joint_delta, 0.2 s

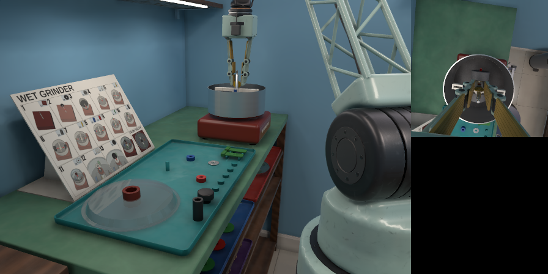R joints 58 35 81 0 64 -149, 479 -724 226, 0 0 -100, -100 0 0, 29. Torso joints 22. Base. Camera 118 536 408, 35 -88 -31, -93 -37 0

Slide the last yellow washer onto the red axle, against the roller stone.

R504510476497515487498
